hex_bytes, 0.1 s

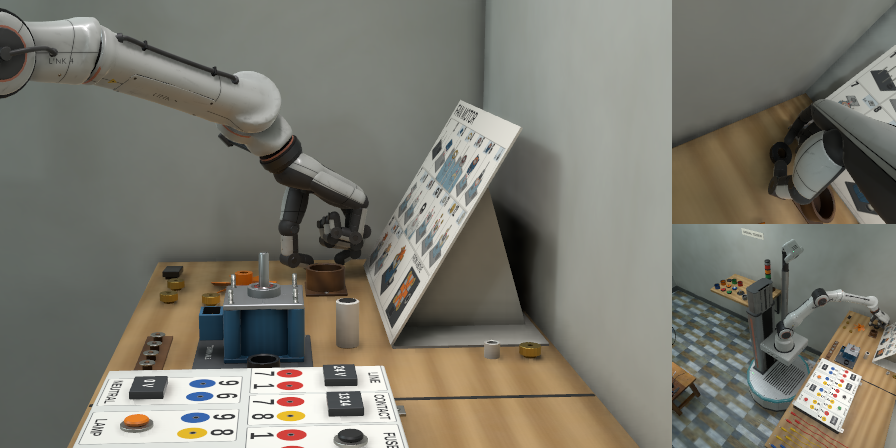R -18 381 1611, 1 100 0, 88 -1 47, 20, tips 25 37 154, 24 96 156, 9 61 97, -14 57 87, -30 57 78. Base. Camera 390, 0 19 98, 100 0 0

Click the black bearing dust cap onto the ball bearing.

7D67DF77B800800800F608008008008008008008077FE7EE8018007EE8018047F1800800800
